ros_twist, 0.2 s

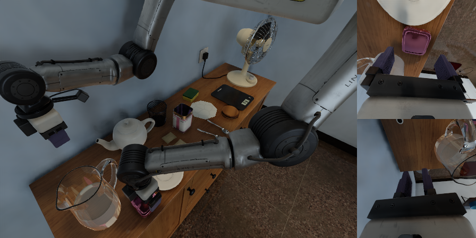R 520 -255 1048, 0 0 -100, -7 100 0, 27. L 430 -27 887, 0 0 -100, -3 100 0, 94. Base. Camera 522 175 1418, -55 -45 -70, -67 74 4

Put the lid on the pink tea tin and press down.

right_twist: {linear: {x: 0.000, y: 0.000, z: 0.000}, angular: {x: 0.00, y: 0.00, z: 0.00}}
right_gripper: {position: 0.027}
left_twist: {linear: {x: 0.004, y: -0.011, z: -0.113}, angular: {x: 0.00, y: 0.00, z: 0.00}}
left_gripper: {position: 0.094}
cmd_vel: {linear: {x: 0.000, y: 0.000}, angular: {z: 0.00}}
